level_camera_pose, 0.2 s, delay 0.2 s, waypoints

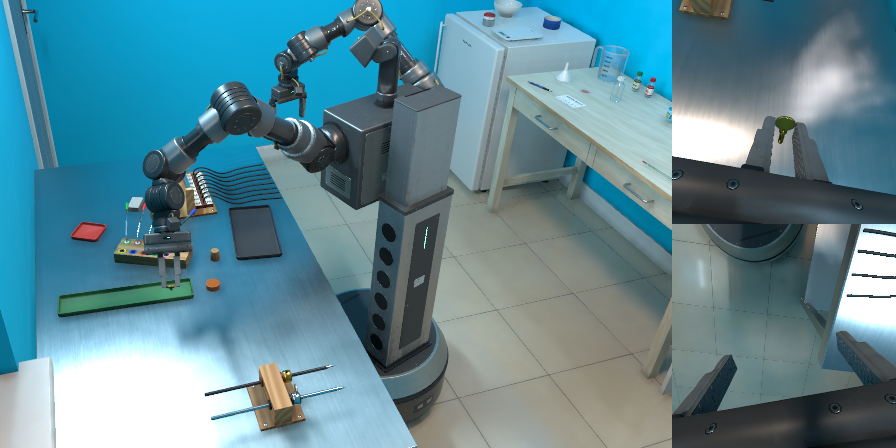R -113 1069 2211, 0 100 0, -77 0 -64, 110. L -346 1090 1322, 14 74 -66, -98 0 -20, 21. Base. Camera 2009, 3 56 83, 100 -5 0
R472767803500600500423500436110 L414773580514574434402500480021 B500500500

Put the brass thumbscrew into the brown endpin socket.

L414772580514574435402500480000 B500500539
